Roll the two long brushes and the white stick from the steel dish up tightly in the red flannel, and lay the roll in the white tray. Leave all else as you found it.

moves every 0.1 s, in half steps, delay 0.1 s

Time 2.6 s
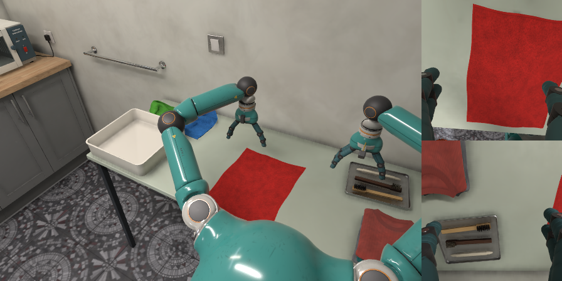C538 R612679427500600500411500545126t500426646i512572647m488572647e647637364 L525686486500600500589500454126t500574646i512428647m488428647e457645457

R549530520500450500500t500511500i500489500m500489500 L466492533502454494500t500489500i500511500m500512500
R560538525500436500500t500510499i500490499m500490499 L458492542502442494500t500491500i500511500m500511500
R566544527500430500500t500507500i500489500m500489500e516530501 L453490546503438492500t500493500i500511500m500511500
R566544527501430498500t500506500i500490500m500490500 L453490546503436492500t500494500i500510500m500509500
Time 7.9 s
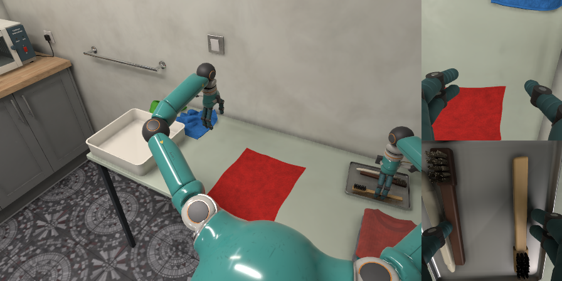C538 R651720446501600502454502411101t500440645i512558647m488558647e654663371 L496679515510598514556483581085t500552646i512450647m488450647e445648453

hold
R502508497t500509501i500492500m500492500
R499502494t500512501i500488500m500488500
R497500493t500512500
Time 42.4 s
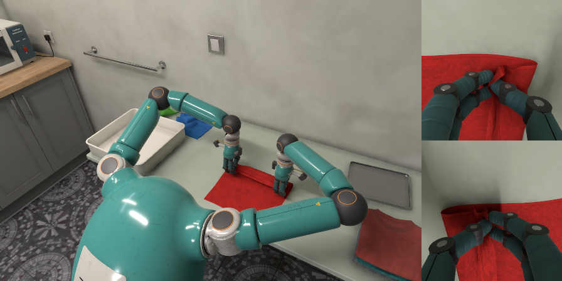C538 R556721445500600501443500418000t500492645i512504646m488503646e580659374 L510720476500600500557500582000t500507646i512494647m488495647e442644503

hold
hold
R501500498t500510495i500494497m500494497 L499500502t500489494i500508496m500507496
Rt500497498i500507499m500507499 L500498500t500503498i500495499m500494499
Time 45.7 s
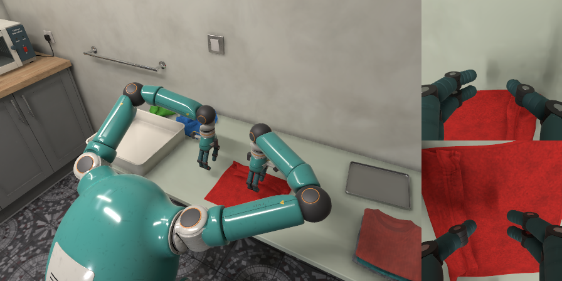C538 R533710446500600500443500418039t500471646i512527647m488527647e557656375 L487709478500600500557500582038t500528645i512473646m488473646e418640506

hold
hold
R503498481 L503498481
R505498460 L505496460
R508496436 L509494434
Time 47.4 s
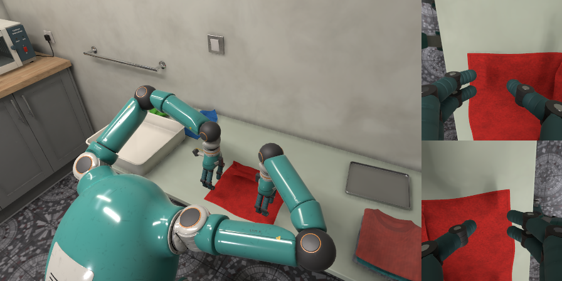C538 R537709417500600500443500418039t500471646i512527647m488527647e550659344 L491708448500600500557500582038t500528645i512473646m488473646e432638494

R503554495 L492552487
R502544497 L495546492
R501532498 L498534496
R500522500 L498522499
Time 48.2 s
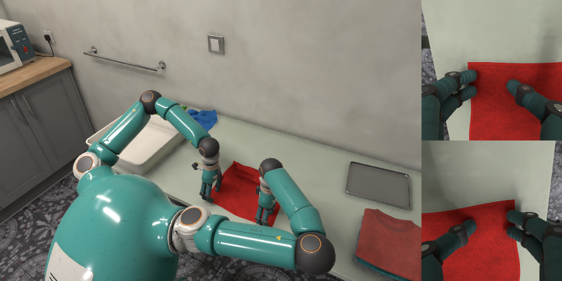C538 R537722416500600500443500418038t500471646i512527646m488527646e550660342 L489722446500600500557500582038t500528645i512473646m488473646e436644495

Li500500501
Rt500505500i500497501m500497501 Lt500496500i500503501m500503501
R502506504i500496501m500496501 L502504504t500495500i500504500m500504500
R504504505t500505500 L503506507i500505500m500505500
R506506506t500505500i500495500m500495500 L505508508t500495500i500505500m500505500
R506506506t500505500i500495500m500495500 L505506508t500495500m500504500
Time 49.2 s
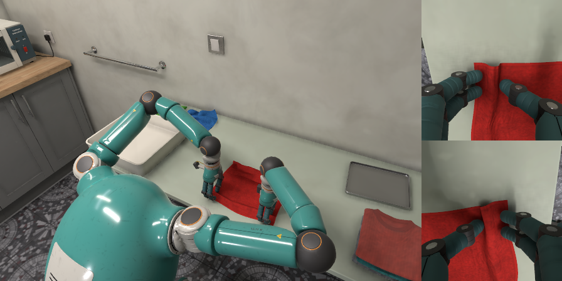C538 R539722418500600500443500418018t500483645i512517646m488518646e550660344 L490722448500600500557500582019t500517645i512482646m488482646e436644495

R506506506t500505500i500496500 L503506507t500497501i500503501m500504501
R504506505t500504501i500496501m500497501 L503506507t500496501i500503501m500504501
R504506505t500504501i500497501m500497501 L505508508t500495500i500504500m500505500
R504506505t500504501i500496501m500497501 L505508508t500495500i500505500m500505500
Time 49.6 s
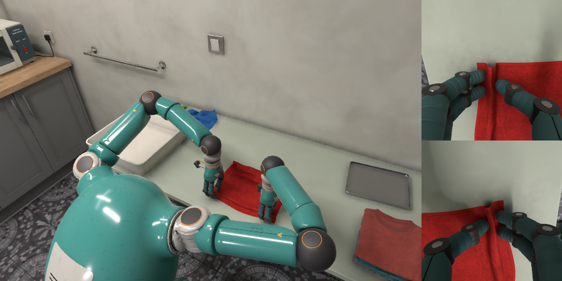C538 R539722419500600500443500418008t500488645i512513646m488514646e551660345 L491722449500600500557500582009t500512645i512485646m488486647e435645496

R504506505t500505500i500495500m500496500 L503508507t500495500m500505500
R504506505t500505500i500495500m500495500 L503506507t500496500i500504500m500504500
Rt500505500i500495500 Lt500496500i500504500m500504500
Rt500505500i500495500m500496500 Lt500496500m500504500
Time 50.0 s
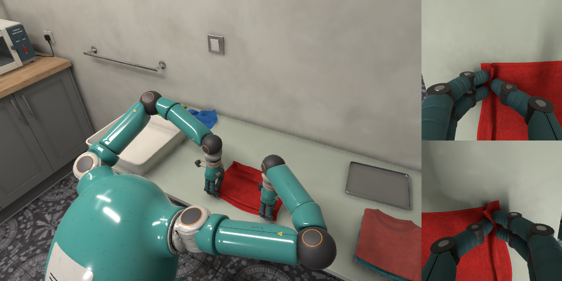C538 R540722420500600500443500418000t500494646i512508646m488510646e551660346 L492722450500600500557500582000t500507645i512490646m488491646e435645496

Rt500501500m500495500 Lt500496500i500504500m500505500
Rt500500499i500499499 Lt500501500i500505500m500505500
Ri500499499m500493499 Li500506500m500501500
Rm500494499 Li500506499m500501499
R502502501t500505498i500497499m500498499 L501504503i500506499
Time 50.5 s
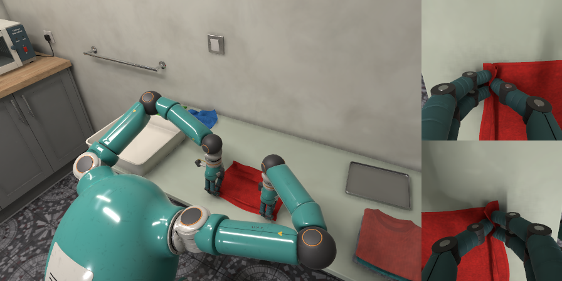C538 R540722420500600500443500418000t500493646i512507647m488506647e551660346 L492722450500600500557500582000t500508646i512492647m488493647e435645496

R503494502t500510496i500493498m500495498 L501496503i500504499m500502499
R505482503t500515494i500490496m500491496 L502484504t500494497i500505498m500506498
R506472506t500515493i500489495m500490495 L503472507t500489495i500508496m500509496
R505472508 L503472509t500485493i500510495m500511495
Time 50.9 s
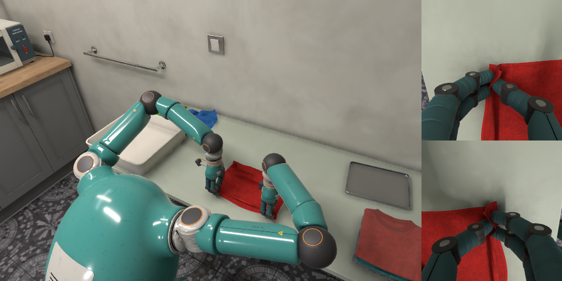C538 R541720420500600500443500418000t500494646i512507647m488506647e551660347 L492720450500600500557500582000t500509646i512495647m488493647e435644496

R506478506 L505478508
L502488504
hold
hold
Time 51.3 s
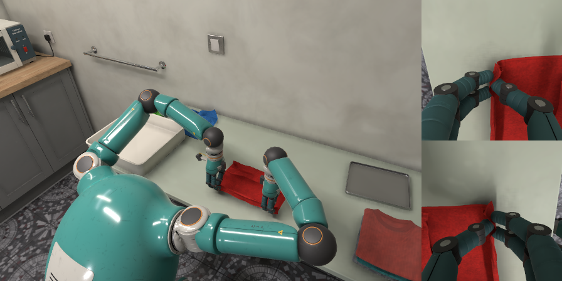C538 R541716422500600500443500418000t500494646i512507647m488506647e552659348 L493715451500600500557500582000t500508646i512494647m488495646e434643496

R506484509504500498500 L505482510504500498500
R514466519509500494500 L514464523509500494500
R524452532513500492500 L525448538514498490500
R533446545515500488500 L534438553517498489500
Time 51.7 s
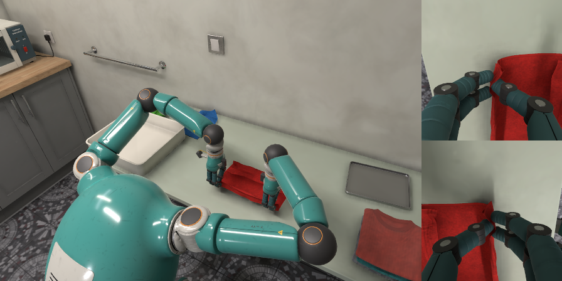C538 R543712424502600503443504418000t500494646i512507647m488506647e552659348 L495712454502600503557497582000t500507646i512494647m488495646e433641495

R540450555516500487500 L542442563517500489500e496494499
R545458563518500488500 L547454571518500488500
R549472568517500489500 L550470578518500488500
R551486569518502488500e508492536 L553484580519500489500
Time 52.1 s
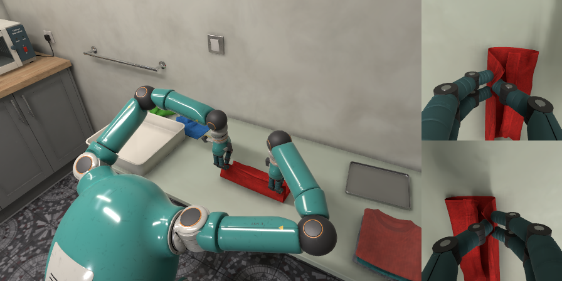C538 R551702436510598515445518419000t500494646i512507647m488506647e554658354 L504700467511598514556482581000t500507646i512494647m488495646e432638494

R552504570518502488500 L555502581519500489500
R552516570518500488500 L553518580518500488500
R550532566515500488500 L551534576517500489500
R546542561516500487500 L548546572517500489500
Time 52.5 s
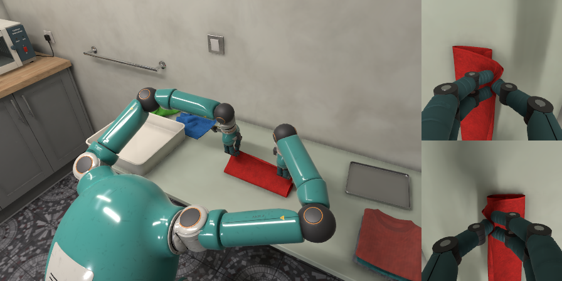C538 R563702453519594529447534423000t500494646i512507647m488506647e556658364 L517700486520594528553466577000t500507646i512494647m488495646e435643494

R540552555518500488500 L541556565518500488500
R536556547517500489500 L535562556517500489500
R528554535514500490500 L527560544514500490500
R520550525510500492500 L520552532513500492500
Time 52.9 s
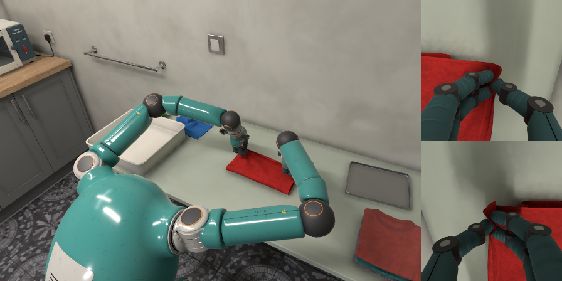C538 R571713465526588539450547427000t500494646i512507647m488506647e558662368 L526712499527588538551453573000t500507646i512494647m488495646e439650496

R513538516509500494500 L513540520509500494500
R511526509 L507528514505500496500
R507514504504502498500 L503514509
hold
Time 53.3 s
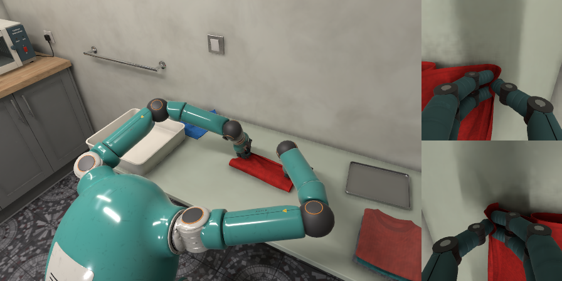C538 R573720469529585543452552429000t500494646i512507647m488506647e558664369 L529719503530585543549448570000t500507646i512494647m488495646e440653496

R501502498500500500500
R502502497
hold
hold
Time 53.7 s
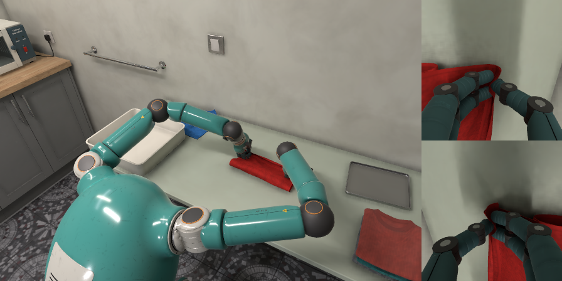C538 R574720469530585544452553430000t500494646i512507647m488506647e558664369 L529720503530585543549448570000t500507646i512494647m488495646e440654496

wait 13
R503500499 L498500503
R503498499t500506495i500496497m500496497 L498498503t500494496i500504497m500503498
R503496499t500488500i500512500m500513500 L499496504500498500500t500512500i500487500m500486501
R503494499497500501500t500472500i500524500m500523500 L499494504t500526500i500478500m500476501
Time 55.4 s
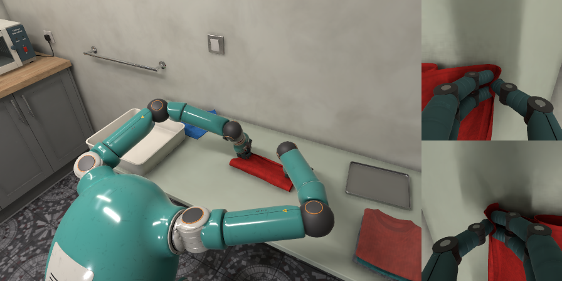C538 R574720469530585544452553430000t500494646i512507647m488506647e558664369 L529720503530585543549448570000t500508646i512494647m488495646e440654496

R503494499t500469501i500526501m500526501e498490503 L501494503499500502500t500529500i500475500m500474500
R499490502499500502500t500478500i500520500m500521500 L500490500i500479500m500479500
R496478495498500503500 L498478496496500502500t500509500
R492468490492500505500 L492466490492500505500t500503500
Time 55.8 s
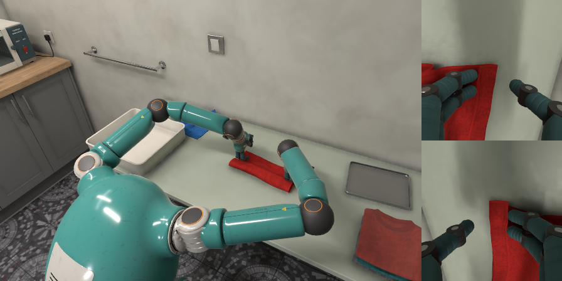C538 R574718469529586543452552429048t500466646i512531647m488530647e558662370 L529718504529586543549448570047t500534645i512471647m488470647e440653496

R489462481483502511500 L486462481485500512500
R483464475475502517500 L478464471475500517500
R478474464461500527500 L470472459461498527500i500499500
R474482459452500533500 L464482453452500533500
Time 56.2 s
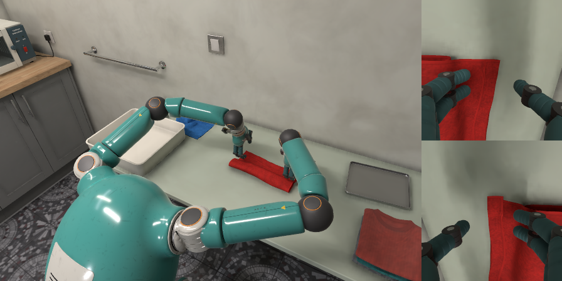C538 R572711465523592532447539424056t500463646i512536647m488536647e558660372 L526711499522592532552461576055t500537645i512465647m488464647e439651495

R477490466456500531500 L468492458457502529500
R483494475469500523500 L476494470469500523500
R491496485482500512500 L488498482482500512500
hold
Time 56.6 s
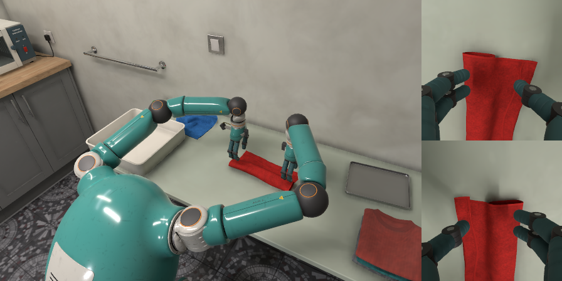C538 R566708457502600503443503418056t500463646i512536647m488536647e557659382 L519708490502600502557497582056t500537645i512464647m488464647e443654493

hold
hold
hold
R497518501 L501516503
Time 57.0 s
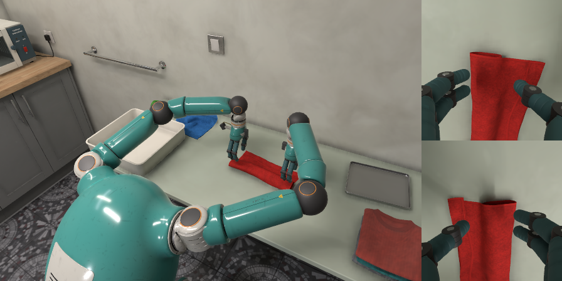C538 R566708456500600500443500418056t500463646i512536647m488536647e557659383 L518708489500600500557500582056t500537645i512464647m488464647e443655493

R496536502 L501534503
R496548502e502508497 L499548504
R494550501e502506494 L499552504
R494542501 L499544502
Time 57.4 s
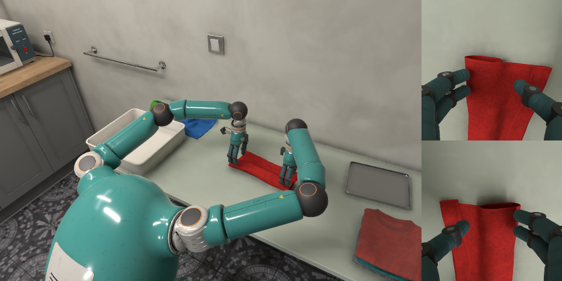C538 R565716456500600500443500418056t500463646i512536647m488536647e558660382 L518716490500600500557500582056t500537645i512464647m488464647e443658495

R497532501 L500530500
R500522500 L500520500
R502514501 L500514500
L499512502
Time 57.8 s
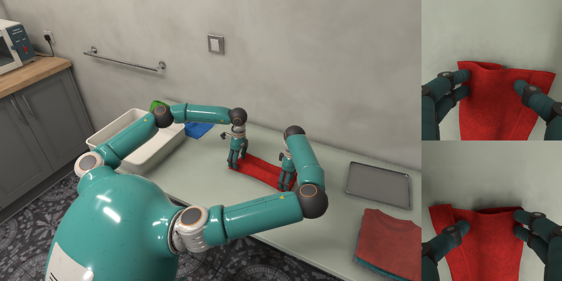C538 R564722456500600500443500418056t500463646i512535646m488536646e558662382 L518721490500600500557500582055t500537645i512465646m488464647e443661496

Ri500501500
hold
L502510501502500501500i500498501
Ri500501501
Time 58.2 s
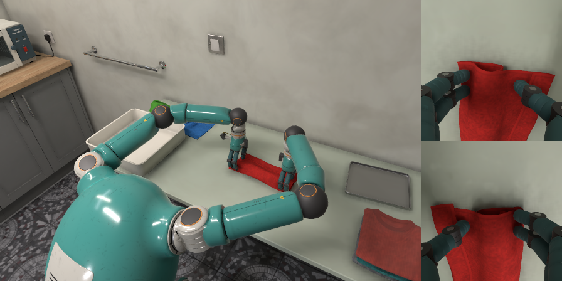C538 R564722456500600500443500418056t500463646i512536646m488536646e558662382 L518721490500600499557501582055t500537645i512465646m488464647e443661496

hold
R501504498t500504500i500497501m500496501 Lt500496500i500503501m500504500
Rt500505500i500495500m500495500 L501508503t500495500i500504501m500505500
Rt500505500i500495500 L501506503t500495500i500504501m500505500
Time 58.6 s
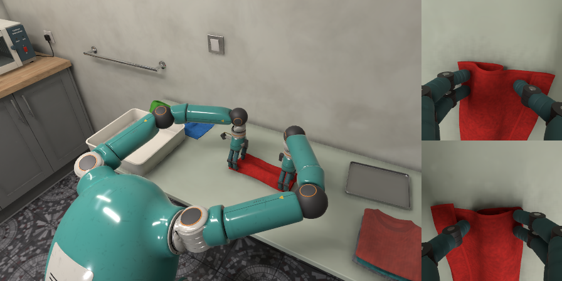C538 R564722456500600499443499418054t500464646i512534647m488535647e558662382 L518721489499600499557501582053t500536645i512466646m488465647e443661495

Rt500505500i500495500m500495500 Lt500495500i500504501m500505500
R502506501t500505500i500495500m500495500 Lt500495500i500504501m500505500
Rt500505500m500495500 Lt500495500i500504501m500505500
Rt500506500i500495500m500495500 Lt500495500i500504501m500505500
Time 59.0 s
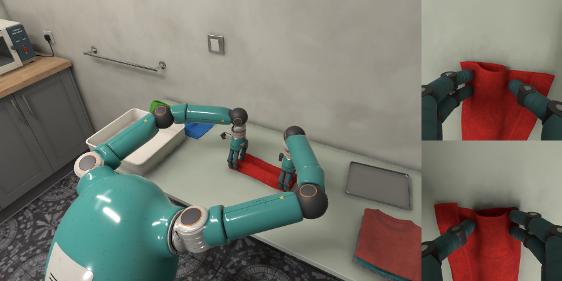C538 R564722456500600500443499418041t500471646i512529646m488529646e558662382 L518721489499600499557501582042t500529646i512470646m488470647e443661495

Rt500506500m500495500 Lt500495500i500504501m500506500
Rt500506500i500496500m500495500 Lt500495500i500504500m500506500
Rt500506499i500496500m500495500 Lt500495500i500505500m500506499
Rt500506500i500496501 Lt500495500m500506499
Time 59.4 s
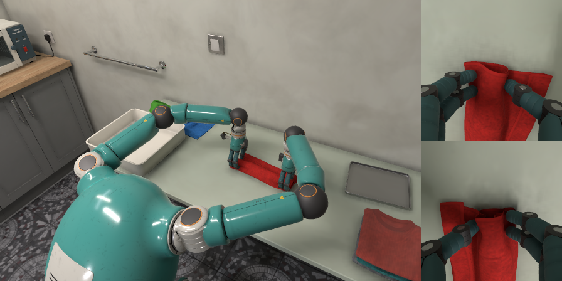C538 R564722456500600500443499418030t500478646i512525646m488524646e558662382 L518721489500600499557501582031t500523645i512474646m488476647e443661495

Rt500505500i500496501m500496501 Lt500495500i500504501m500506500
Rt500505500i500496500m500496500 Lt500495500i500503501
Rt500505500i500495500m500495500 Lt500495500i500503501m500505500
Rt500505500i500495500m500495500 Lt500495500i500504501m500506500
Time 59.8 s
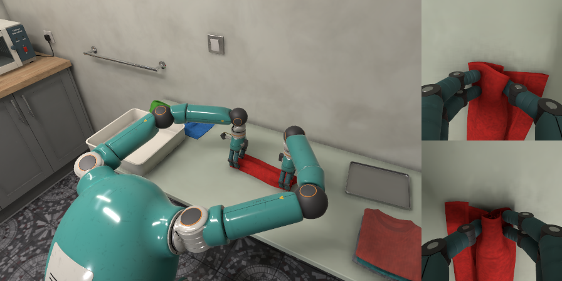C538 R564722456500600500443500418021t500483646i512521646m488521647e558662382 L518721489500600500557501582022t500518645i512478646m488480647e443661496

Rt500505500m500495500 Lt500495500m500506500
Rt500505500i500496501m500495500 Lt500495500i500503501m500506500
Rt500506500i500496501m500495500 Lt500495500i500504501m500506500
Rt500506499i500496500m500495500 Lt500495500i500504501m500507500
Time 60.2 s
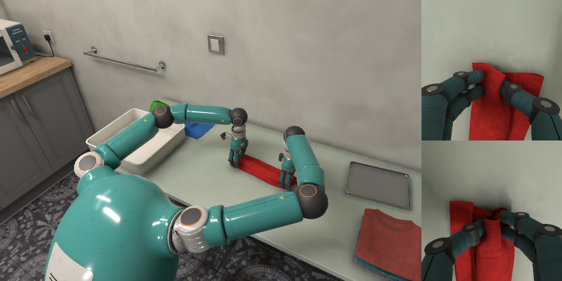C538 R564722456500600500443500418012t500488646i512516646m488517647e558662382 L518721489500600500557500582012t500513646i512483646m488485647e443661496

Rt500506499i500495500m500495500 Lt500495500i500504501m500507500
Rt500506500i500495500m500495500 Lt500494500i500504501m500507499
Rm500494500 L501508503t500494500i500504501m500508499
Rt500501499i500495500m500499499 Lt500495499i500505500m500503498
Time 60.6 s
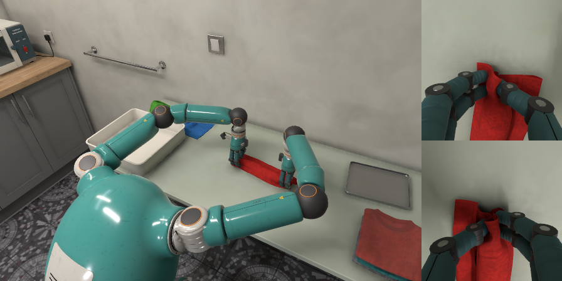C538 R564722456500600500443500418005t500492647i512512647m488515647e558662382 L518721489500600500557500582004t500509647i512488647m488488648e443661496

Ri500494500m500499499 Lt500498499i500506500
Li500506499m500503498
Ri500494499 Lt500493497i500503499m500506498
Rt500506498i500497498m500496499 Lt500487495i500506497m500510497
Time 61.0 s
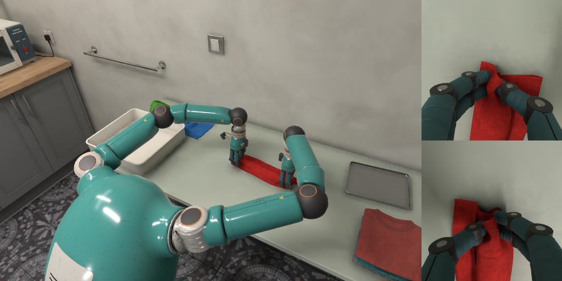C538 R564722456500600500443500418005t500490646i512509647m488515647e558662382 L518721489500600500557500582002t500509647i512491647m488488647e443661496

R503502499t500512495i500493496m500492497 L501504503t500481491i500511495m500514494
R503494499t500518491i500489494m500488495 L501498503t500480490i500512494m500516493
R503480499504500498500i500488494m500487495 L498484499504500498500
R501464498508500495500 L498470496508500495500m500515494
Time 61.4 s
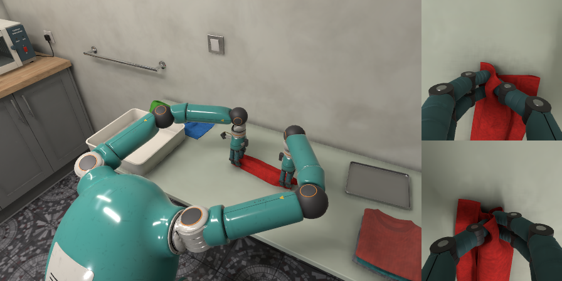C538 R564721456500600500443500418000t500493645i512508646m488512646e558662382 L518720490500600500557500582000t500506646i512491646m488490647e443661495

R499452494510500492500m500490496 L494454494510500492500e484460502
R497448493514500490500 L493448493513498492500e478452500
R496456495513500492500 L494456494513500492500
R498468496509500494500 L496468495509500494500
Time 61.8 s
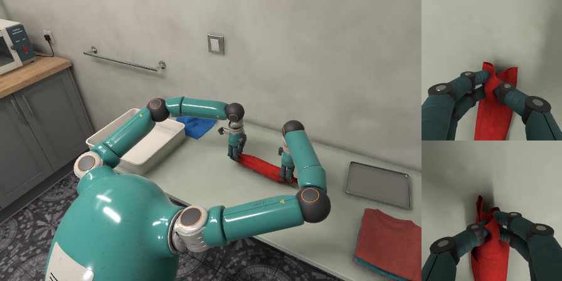C538 R564711456506599509444511418000t500493645i512508646m488511646e558659377 L517711488506599509556490582000t500506646i512490646m488490647e440653496

L498484496
R500496500
L500500500500500500500
hold
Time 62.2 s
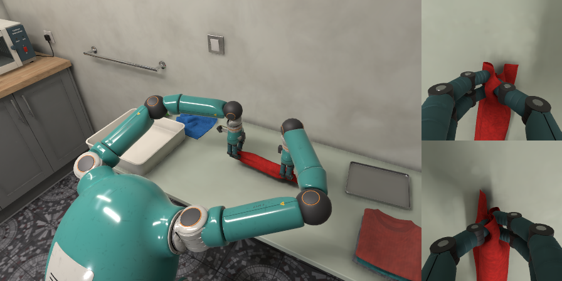C538 R564708455508599511444514418000t500493645i512508646m488511645e557658375 L517708488508599511556486582000t500506646i512490646m488490647e438650496

hold
R487486506504500498500 L487486506502500497500
R472470510505500496500 L472470513505500496500
R456452517509500494500 L455452518509500494500
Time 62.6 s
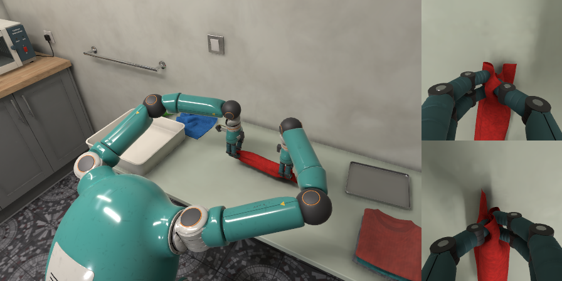C538 R562706456509599513444516419000t500493645i512508646m488511645e557658375 L515706489509599513556484581000t500506646i512490646m488490647e437649497

R444444523510500492500 L444442521512500493500
R439438524510500492500e492474519 L439438524512500493500
R439438524512500493500e490470520 L438438526510500492500
R435440527512500493500 L435440527510500492500
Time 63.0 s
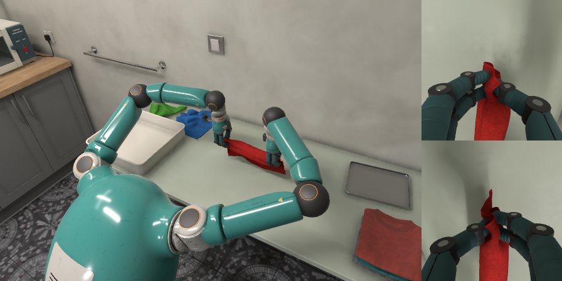C538 R549692462515596522445526421000t500493645i512508646m488511645e555652378 L501691494516596522555473579000t500506646i512490646m488491647e420638503

R429446528509500494500 L428446527510500495500
R420454534509498494500 L417454532509498497500e420494531
R410462539508498495500 L409462536508498495500e412502533
R406464541508498495500 L406466539505498496500e404500526
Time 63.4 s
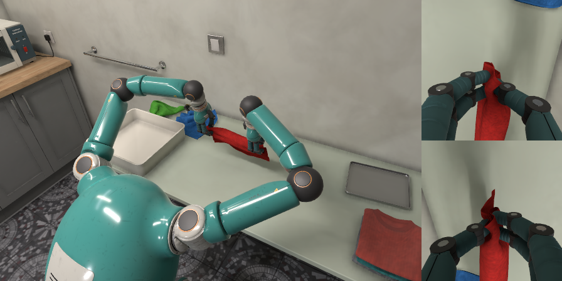C538 R534682468519594528447534422000t500493645i512508646m488511645e553648385 L486682500519594528553466578000t500506646i512490646m488491647e407635507

R406464541508498495500 L404464538505496496500e405510524
R406466541507498497500 L402466536507496497500e406516520
R408468543507498497500 L403468539507498497500
R406474541505498496500 L403474539507498497500
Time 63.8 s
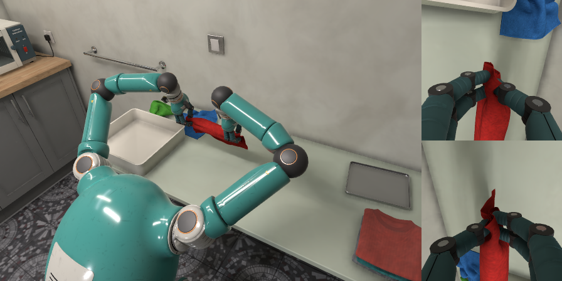C538 R513675477522592533449539423000t500493645i512508646m488511645e547640400 L465674509522592533550460577000t500506646i512490646m488491647e385637513

R403480539504498498500e445466567 L401480538
R400490540503498499500 L401490538
R400498540 L400498540
R400502540 L399502542
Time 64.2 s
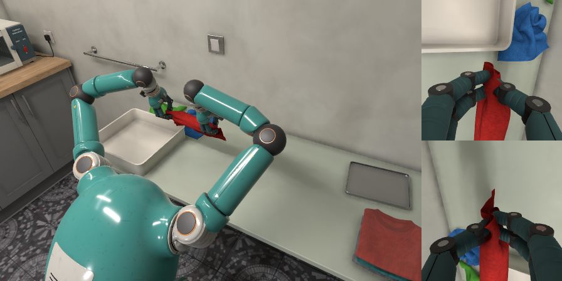C538 R489671487523591535451542423000t500493645i512508646m488511645e531633419 L440671518523591535549458576000t500506646i512490646m488491647e358643511

R400502540e424482562 L397502540
R400502540e418482556 L398502539
R400502540e413488553 L398502539
R400502540e411496549 L397502540
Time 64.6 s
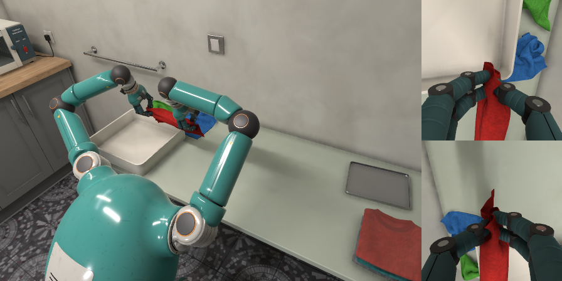C538 R469671495523591535451542423000t500493645i512508646m488511645e517630430 L421671526523591535549458576000t500506646i512490646m488491647e342650506

R400502540e406500546 L397502540
R400500540e400502540 L400500540
R400502540e397506533 L400502540
R403506539e396512528 L401506538
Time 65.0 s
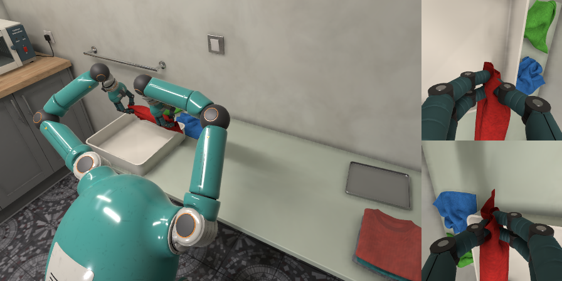C538 R447672504523591535451542423000t500493645i512508646m488511645e496630440 L398671535523591535549458576000t500506646i512490646m488491647e326658496

R409510536e400516521 L408510535
R424520529e418526520 L422522528
R438530522e438538522 L436532521
R456532517 L452530514
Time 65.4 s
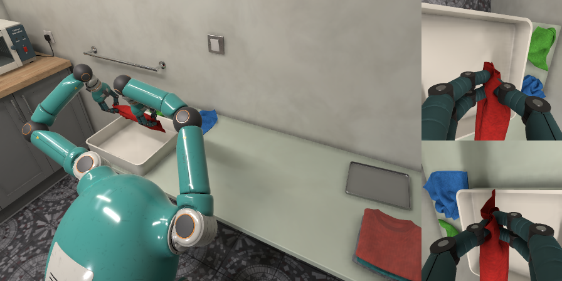C538 R428675511523591535451542424000t500493645i512508646m488511645e474634445 L379675542523591535549458576000t500506646i512490646m488491647e317665487

R470524509 L467522510
R485510505 L485512505
L494504501
L500500500
